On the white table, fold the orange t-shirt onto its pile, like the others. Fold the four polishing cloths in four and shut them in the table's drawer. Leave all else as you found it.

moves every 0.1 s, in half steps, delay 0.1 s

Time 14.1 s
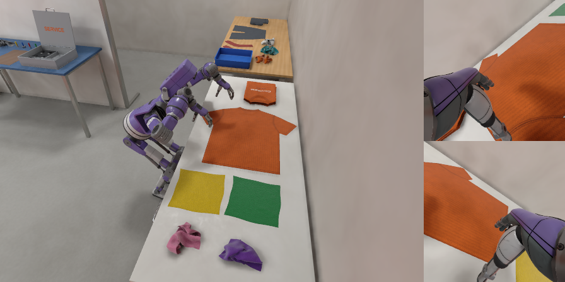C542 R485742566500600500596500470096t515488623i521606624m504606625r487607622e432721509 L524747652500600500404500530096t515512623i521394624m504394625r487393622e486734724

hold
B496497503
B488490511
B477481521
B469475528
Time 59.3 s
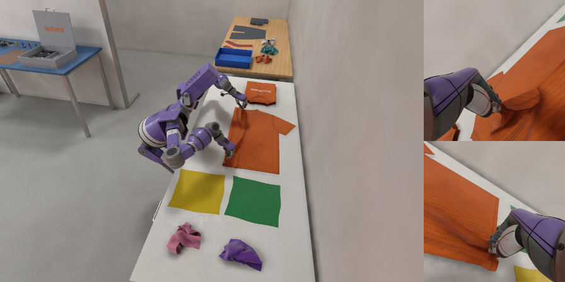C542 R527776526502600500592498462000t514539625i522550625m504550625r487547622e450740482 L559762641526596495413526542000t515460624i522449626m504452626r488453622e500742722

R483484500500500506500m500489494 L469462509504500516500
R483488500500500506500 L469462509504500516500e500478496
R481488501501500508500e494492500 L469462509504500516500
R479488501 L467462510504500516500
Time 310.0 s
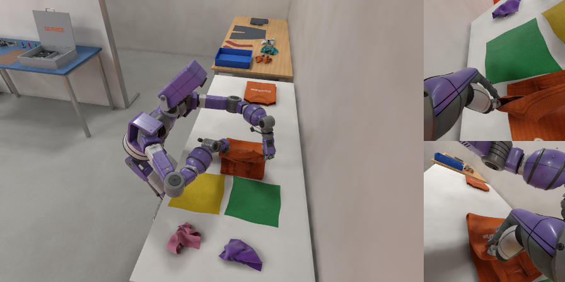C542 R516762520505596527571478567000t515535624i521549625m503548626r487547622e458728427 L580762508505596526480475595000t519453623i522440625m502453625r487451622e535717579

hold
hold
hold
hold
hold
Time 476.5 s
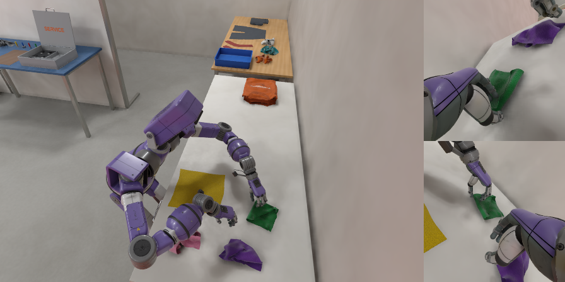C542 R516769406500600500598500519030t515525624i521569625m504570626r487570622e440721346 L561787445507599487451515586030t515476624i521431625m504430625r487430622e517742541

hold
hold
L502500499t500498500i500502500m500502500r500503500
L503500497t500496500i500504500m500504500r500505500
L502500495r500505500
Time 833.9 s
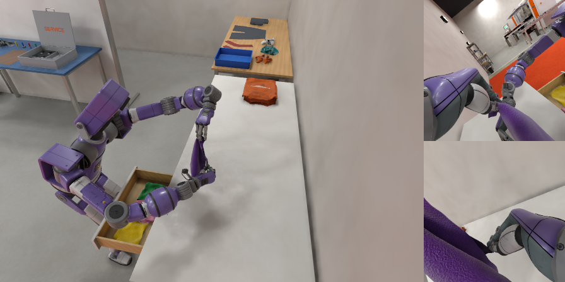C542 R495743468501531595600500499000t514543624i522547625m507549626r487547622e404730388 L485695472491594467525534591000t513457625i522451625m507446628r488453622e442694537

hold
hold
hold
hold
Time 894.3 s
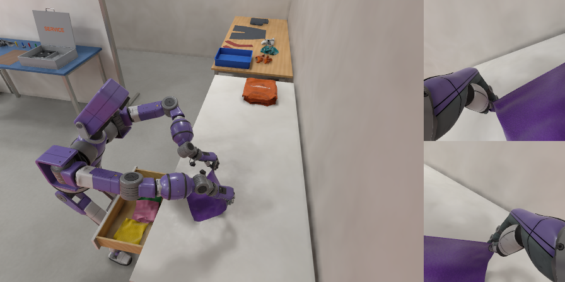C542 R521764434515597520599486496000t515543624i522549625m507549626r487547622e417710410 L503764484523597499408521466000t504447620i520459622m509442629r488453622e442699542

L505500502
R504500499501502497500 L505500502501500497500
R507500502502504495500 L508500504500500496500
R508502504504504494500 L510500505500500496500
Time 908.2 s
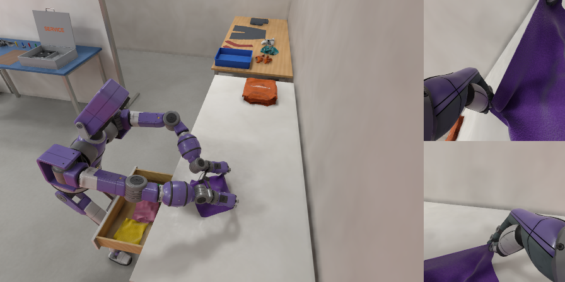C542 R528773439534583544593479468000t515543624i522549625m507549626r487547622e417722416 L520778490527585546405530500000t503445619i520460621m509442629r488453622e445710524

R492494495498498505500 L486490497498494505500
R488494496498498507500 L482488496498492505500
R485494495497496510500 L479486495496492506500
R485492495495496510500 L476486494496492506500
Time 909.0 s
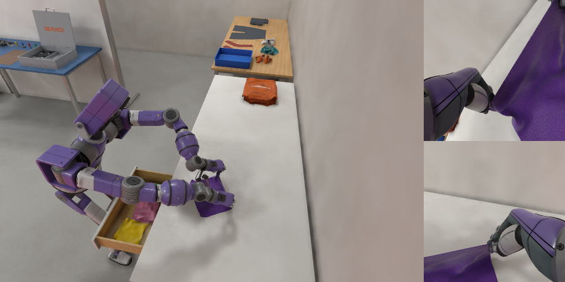C542 R522771437522588541596489473000t515543624i522549625m507549626r487547622e416716408 L510774488515589543403522488000t502444618i520461621m509442629r488453622e445706525

R478498493498494505500 L469492492499496503500e499488503
R478496493497496503500 L469494492
R478498493498496505500 L469494490498496501500
R478500493498494505500 L469496492
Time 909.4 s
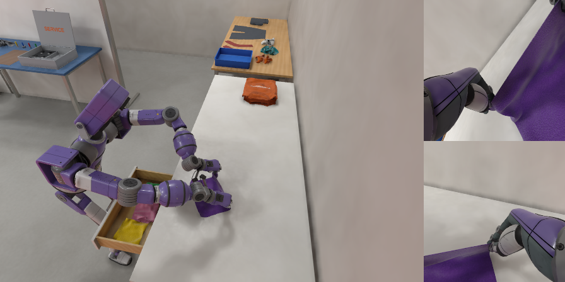C542 R518771436518590540597492476000t515543624i522549625m507549626r487547622e415712403 L504772486513589543403521485000t502444618i520461621m509442629r488453622e445704525

R478498493498494505500 L469496490499496503500
R476500492 L469498490500498500500
R473502491498498501500 L469502490499500498500
R471508491497498499500 L468506493499500496500
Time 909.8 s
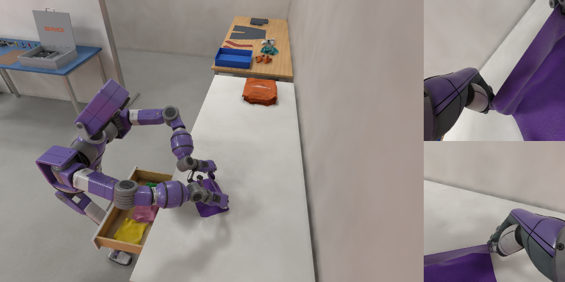C542 R513771434514591540598494479000t515543624i522549625m507549626r487547622e412709397 L497772484512590542404521483000t502444618i520461621m509442629r488453622e445703525

R471512491499498498500e489478476 L469510492497500497500
R476512492499498498500 L472510493
R478512493 L476510494499502498500
R481512494499500498500 L483510495499502498500
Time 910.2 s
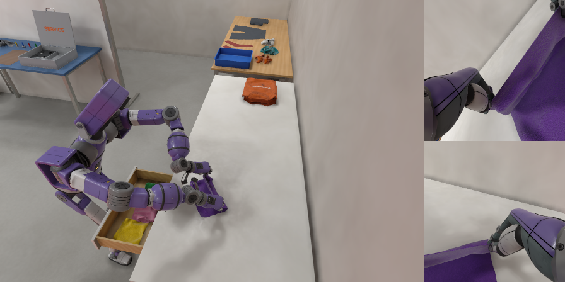C542 R507773432515591539598492480000t515543624i522549625m507549626r487547622e410705393 L491773482514590541404522483000t502445618i520461621m509442629r488453622e445704526

R487508494 L488508496499500498500
Re495504491 L493504498
hold
hold
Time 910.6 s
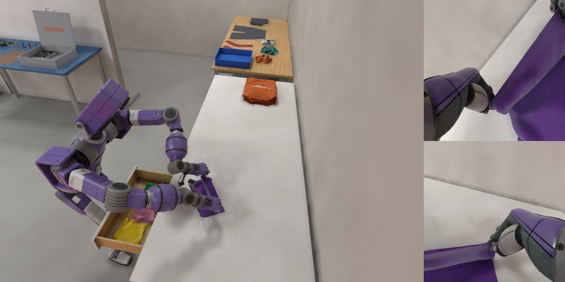C542 R505774432516591539598491480000t515543624i522549625m507549626r487547622e409705391 L489774481515590541404524484000t502445618i520461621m509442629r488453622e445705525

hold
R496502500 L496502500499500498500
R491506499497498499500 L491504499497500497500
R486510497497498497500 L487508499497502497500
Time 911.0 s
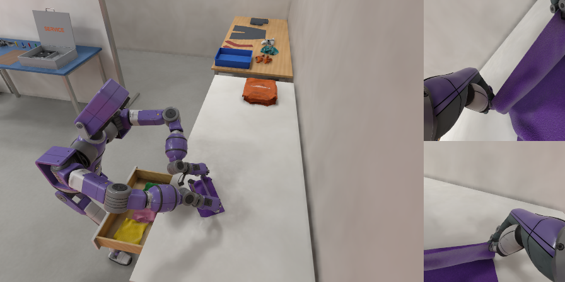C542 R504775432516591538598491480000t515543624i522549625m507549626r487547622e409705391 L488775481516590540404524483000t502445618i520461621m509442629r488453622e445705525

R483510495496498495500 L484510497496502495500e500498500
R481514494493498494500e487514477 L480514497495502493500
R479516495493498494500e483524472 L477514496493502494500
R477518496495498493500 L475518496493502494500
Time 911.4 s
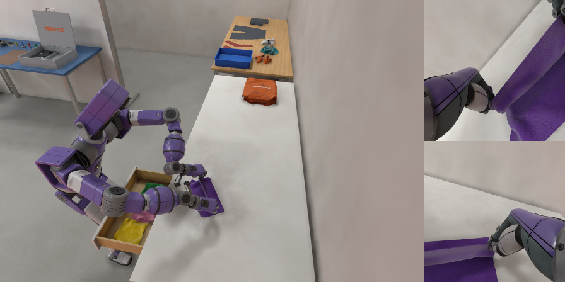C542 R500778431519592535597486482000t515543624i522549625m507549626r487547622e406707386 L484778480520591536405528484000t502445618i520461621m509442629r488453622e445706526

R479514495495498493500 L478516498493500494500
R479516495493498494500 L476516498493500494500
R479516495493498494500 L478516498495502493500
R479520495493496494500 L475518496495502493500
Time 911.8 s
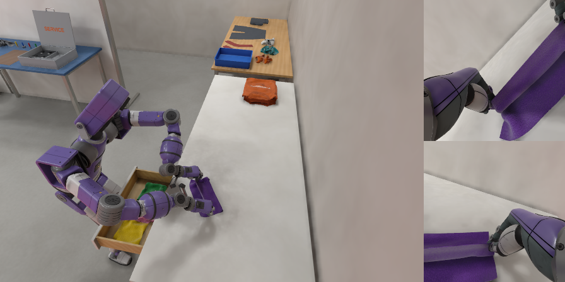C542 R496781430523592532597481484000t515543624i522549625m507549626r487547622e402713381 L479781479525591532407532484000t502445618i520461621m509442629r488453622e445709526

R479520495493498494500 L477516496493502492500
R481518494495498493500 L478516498493502492500
R481518494495498493500 L480516499495500491500
R483516495493498494500 L482516498495500493500
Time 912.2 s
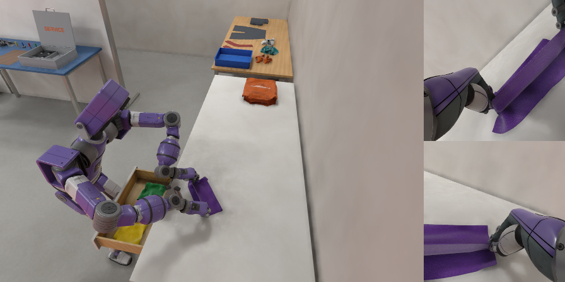C542 R492785429527592529596476487000t515543624i522549625m507549626r487547622e399718377 L475784478531591528409536483000t502445618i520461621m509443629r488453622e445713525

R485516495493500494500 L482514498496500495500
R490512495496500495500 L487512499496502495500
R492508496 L491508499
R499504496
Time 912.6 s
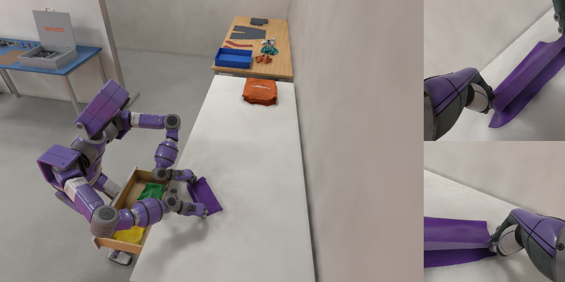C542 R489787429530592526595472488000t515543624i522549625m507549626r487547622e396722376 L472787477534590525410539482000t502445618i520461621m509443629r488453622e445715525

hold
hold
hold
R499500498497500499500 L500500500
hold
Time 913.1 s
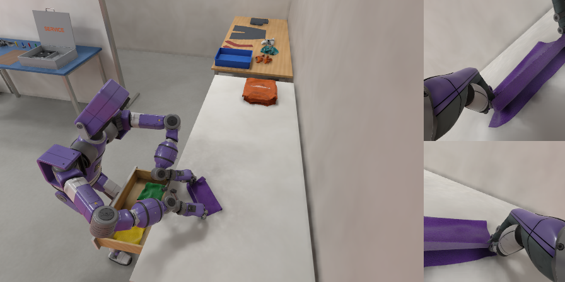C542 R489787429531592526595471488000t515543624i522549625m507549626r487547622e396722376 L472787477534590525410539482000t502445618i520461621m509443629r488453622e445715524

R500502496
hold
R501502497 Lt516480489i499510494m496518490r500499500
Lt514495498i500498500m496511493r499493500
L499500503t513517505i501482504m495498497r500487501
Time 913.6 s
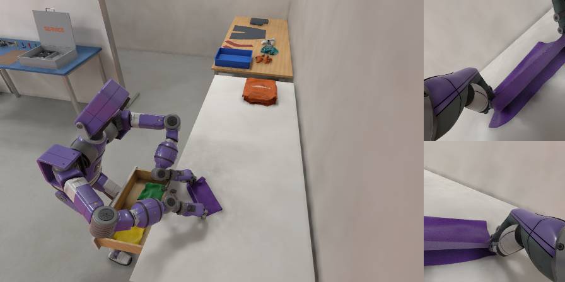C542 R489787428531592525595471488000t515543624i522549625m507549626r487547622e396722375 L472787477534590525410539482000t502445618i520461621m510443628r487452622e445716524

Lt512528506i501475504m495491497r500485500
Lt511528506i501478503m496489498r499484500
Lt511525503i500481501m498493498r500490499
Lt504508501i500493501m499498500r500495500
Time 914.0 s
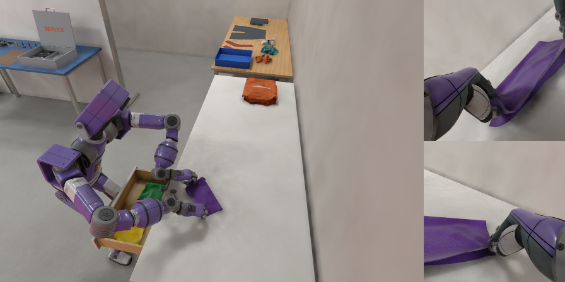C542 R489787428531592525595471488000t515543624i522549625m507549626r487547622e396722375 L472787478534590525410539482023t513472624i521435625m504433625r487434622e445715525

Lt502501501r501499500
Lt499495500i500499500m500499500
L499498498t499491499i500502500m500501500r500504500
Lt500488498i500504499m500502499r500505500
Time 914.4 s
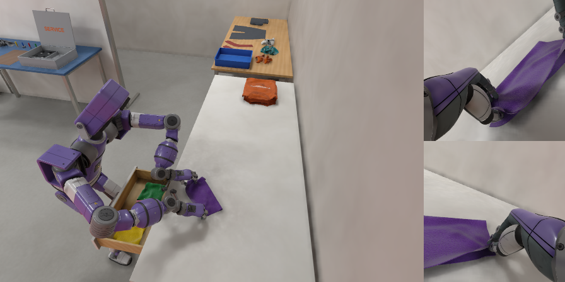C542 R489787428531592525595471488000t515543624i522549625m507549626r487547622e396722376 L472787477534591525410539482025t516472624i521432625m504432625r488433622e445715525

Lt500491498
L500498500t500496499i500502499
Lt499508501i500499500m500499500r500496500
L498498501i500498501m500499501
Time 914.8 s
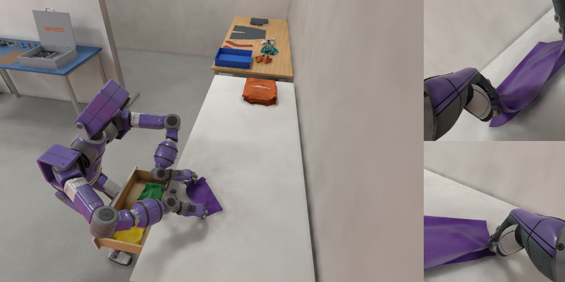C542 R489788428531592525595471488000t515543624i522549625m507549626r487547622e396722376 L472786477534591525410539483015t515465623i521435624m504435624r487437622e445715525

L498498501
hold
hold
hold
L497498497
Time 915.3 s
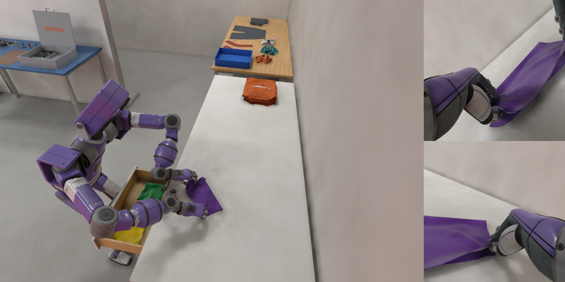C542 R489788428531592525595471488000t515543624i522549625m507549626r487547622e396722376 L472786477534591525410539482024t514472624i521434626m504434625r487433622e445715525

L492498496
L487496494
L483494494
L483490494
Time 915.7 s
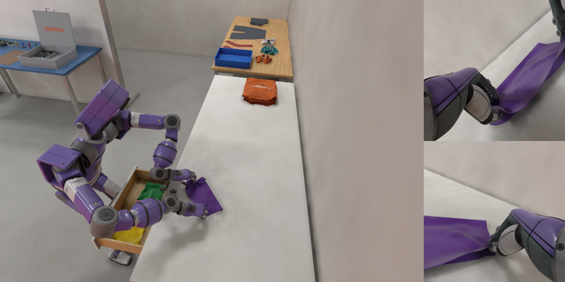C542 R489788428531592525595471488000t515543624i522549625m507549626r487547622e396722376 L469785476534591525410539482024t514472624i521434626m504434625r487433622e445715524

L485488495499498498500
L490484495
L490482497500500500500
L493480498
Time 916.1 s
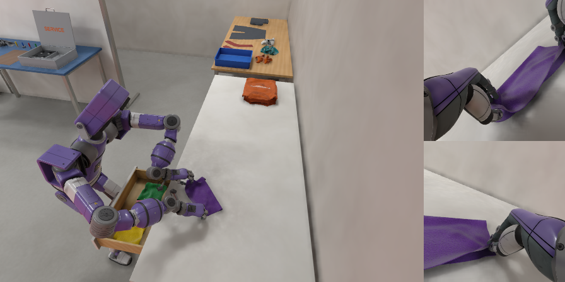C542 R489788428531592525595471488000t515543624i522549625m507549626r487547622e396722376 L467782475535590525410540482024t514472624i521434626m504434625r487433622e445715523

L495478498
L497478499e500480496
L497478499
L497482499
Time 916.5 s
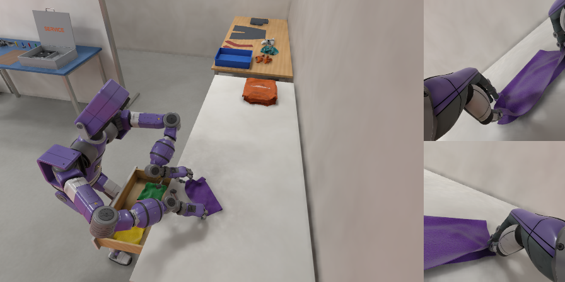C542 R489788428531592525595471488000t515543624i522549625m507549626r487547622e396722375 L466777475535590525410539482024t514472624i521434626m504434625r487433622e445711523

L500488500e500486500
L500494500e500484494
Le500490494
L500500500
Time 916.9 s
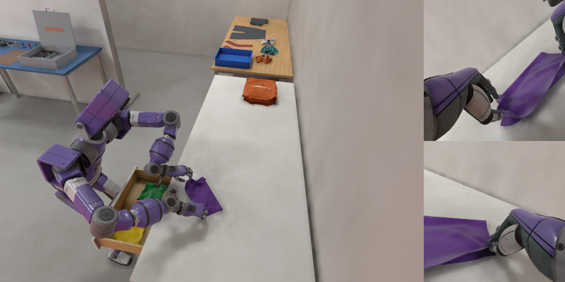C542 R489788428531592525595471488000t515543624i522549625m507549626r487547622e396723375 L466776475535590525410539482024t514472624i521434626m504434625r487433622e445708522

hold
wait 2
L502500499501502502500t501506500i500495500m500494500r500495500
L501500497501506504500t501511500i500489500m500489500r500489500
L503500497502508506500
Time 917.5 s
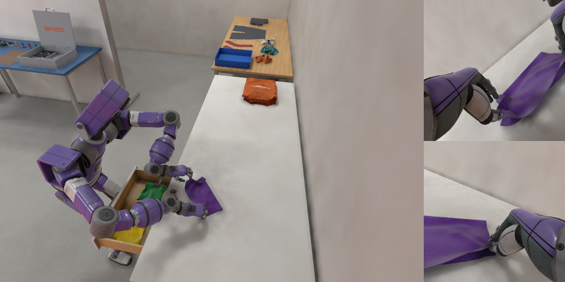C542 R489788428531592525595471488000t515543624i522549625m507549626r487547622e396722375 L466776475534591525409539483029t515475624i521431626m504431625r487431622e445708523

L503500497503512508500
L505500496503514509500
L506500493503516509500
L506500493503516509500
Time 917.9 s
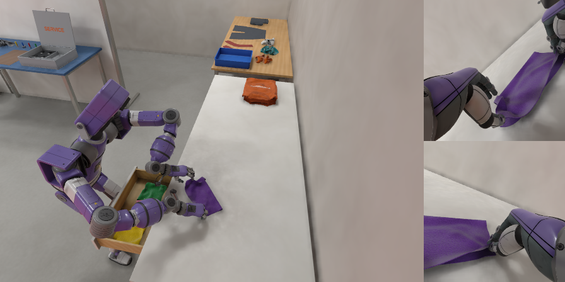C542 R489787428531592525595471488000t515543624i522549625m507549626r487547622e396722375 L467776474531592524406534492045t515483624i521423626m504423625r487422622e445706526

L505500496504516511500
L505500496502516512500
L505500496502516510500
L506502498503516509500
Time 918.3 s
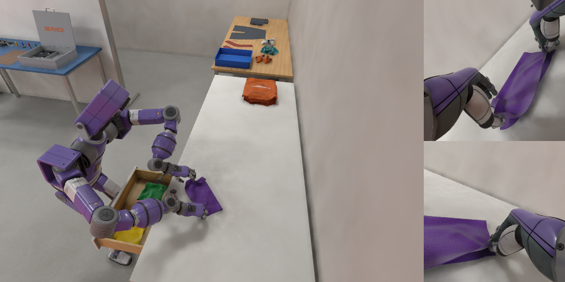C542 R489788428531592525595471488000t515543624i522549625m507549626r487547622e396722375 L467776473526594523404526505046t515483624i521423626m504423625r487422622e445704530

L508502497504516511500
L508502497504516511500
L508500497504516511500e497484514
L506502498504516511500
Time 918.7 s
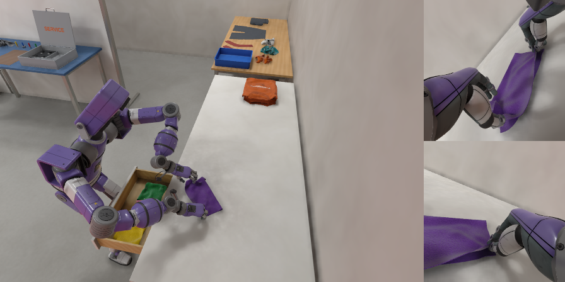C542 R489788428531592525595471488000t515543624i522549625m507549626r487547622e396722375 L469776472522595523403518517046t515483624i521423626m504423625r487422622e444701533

L508502497503516509500
L508502497502516510500
L508500497502516512500
L506500498504516511500
